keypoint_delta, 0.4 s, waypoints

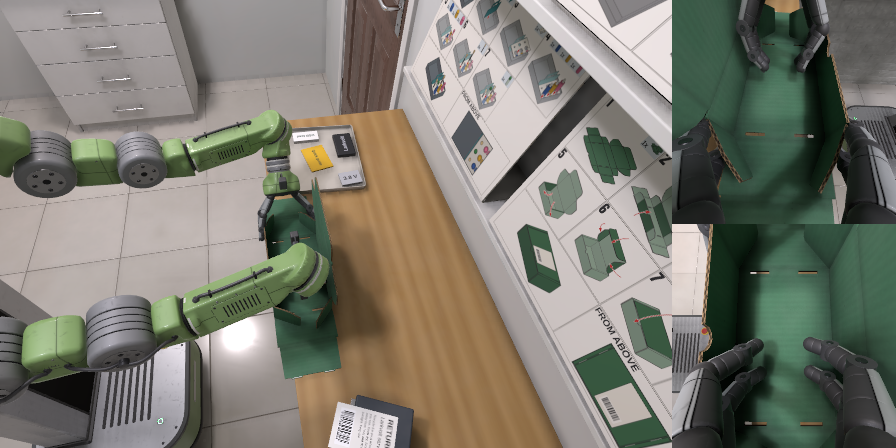R -59 836 447, -9 90 42, 97 -1 22, 43, tips 18 -30 146, 18 29 146, -18 32 147, -18 -29 146. L -93 826 579, 15 70 -69, -98 0 -21, 126, tips 18 67 150, 18 -83 143, -18 -69 146, -18 60 146. Base. Camera 862, 3 81 59, 100 -4 0

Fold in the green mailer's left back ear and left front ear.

R498515499493499499502500502t500500500i500500500m500497501r500496502 L503503497501500500501500502t500509496i500505503m500503501r500488501 B500500500
